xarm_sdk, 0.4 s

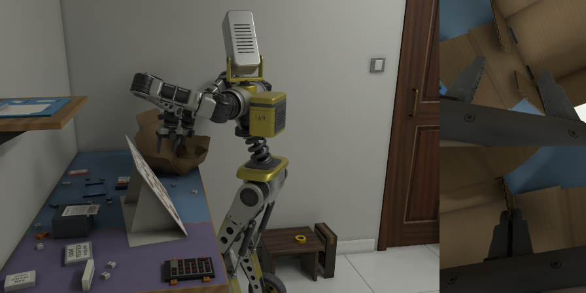R 457 -136 62, 30 2 -95, 6 -100 0, 2. L 390 99 123, 26 -2 -96, -57 -81 -13, 66. Base. Camera -650 1593 685, 43 -85 -29, -89 -45 -1
right.set_servo_cartesian([457.2, -135.9, 62.3, 179.9, -17.7, 3.3])
right.set_gripper_position(18)
left.set_servo_cartesian([390.4, 98.8, 123.1, -172.0, -13.1, -36.9])
left.set_gripper_position(513)
base.move(0.0, 0.0, 0.0)

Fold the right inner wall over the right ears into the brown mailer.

right.set_servo_cartesian([442.2, -136.8, 50.4, 180.0, -33.1, 3.2])
right.set_gripper_position(3)
left.set_servo_cartesian([367.3, 101.6, 119.4, -177.4, -1.4, -75.0])
left.set_gripper_position(583)
base.move(0.0, -0.1, 0.0)
